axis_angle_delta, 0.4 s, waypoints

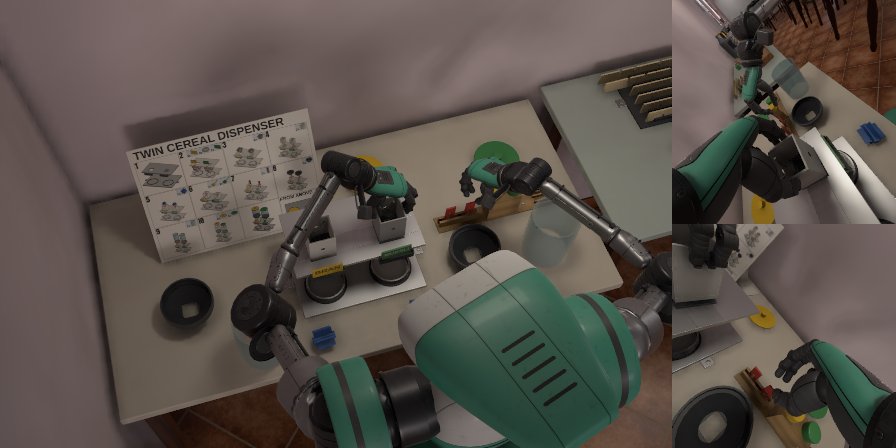R 542 -238 914, 3 6 -100, 93 38 5, 15, tips 15 32 124, 24 61 125, 7 62 125, -10 40 66, -21 39 59. L 519 -24 985, 1 1 -100, 1 100 1, 54, tips 15 -12 124, 23 -82 125, 7 -82 125, -10 -42 56, -22 -42 51. Base. Camera -319 304 2464, 49 -12 -86, -27 -96 -2

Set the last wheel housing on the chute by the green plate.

right position: 0.0 0.0 0.0; thumb: 0.0 0.0 0.0; index: 0.0 -0.1 0.0; middle: 0.0 0.0 0.0; ring: 0.0 0.0 0.0; little: 0.0 0.0 0.0
left position: 0.0 0.0 -0.9; gripper: 4.0; thumb: 0.1 -2.4 -0.4; index: -0.1 1.3 -0.2; middle: 0.0 1.3 -0.3; ring: 0.0 0.0 0.1; little: 0.1 0.0 0.1
base: 0.0 0.0 0.0
